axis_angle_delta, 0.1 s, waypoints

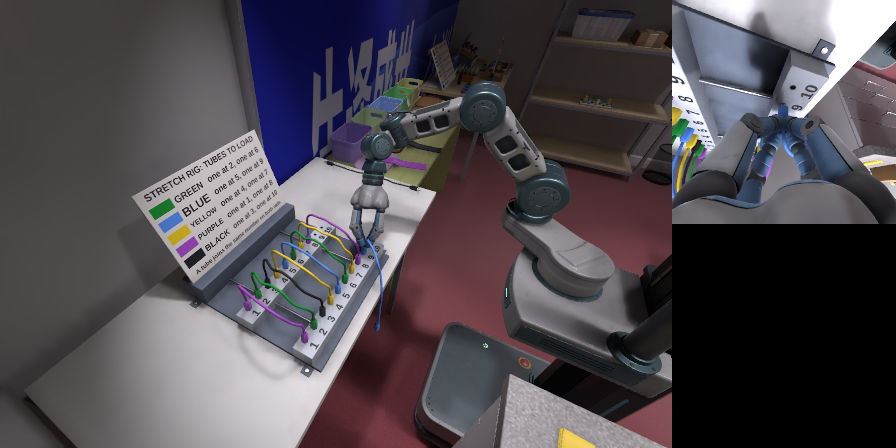R 561 131 899, -17 47 -87, -87 33 35, 5, tips 0 -10 159, 9 0 160, 0 13 160, -15 0 159. Base. Camera 326 731 1515, 37 -66 -66, -87 -49 1

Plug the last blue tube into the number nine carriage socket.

position: 0.2 -0.2 -1.8; rotation: -0.52 -0.39 0.76 0.7; gripper: 0.0; thumb: 0.0 0.9 -0.4; index: -1.4 0.0 -0.7; middle: 0.0 -1.3 -0.7; ring: 1.1 0.0 -0.6
base: 0.0 0.0 0.0
